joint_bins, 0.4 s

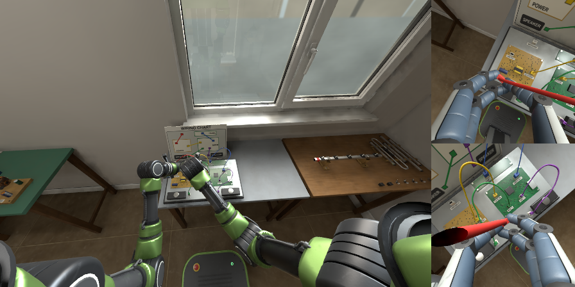R joints -40 14 104 -8 -77 154, 532 61 967, 29 -29 -91, -57 -82 8, 0, tips 0 -8 144, 12 14 147, -12 -3 141. L joints 1 0 122 26 -89 108, 534 210 967, 35 21 -91, 35 -93 -8, 0, tips 0 7 142, 12 -14 148, -12 4 141. Torso joints 664. Base. Camera 112 -3 1668, 67 -5 -74, -7 -100 0

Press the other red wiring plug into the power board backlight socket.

129 127 130 129 128 127 0 128 128 128 128 128 128 128 128 128 127 128 129 127 128 129 0 128 128 128 128 128 128 128 128 128 128 138 196 128
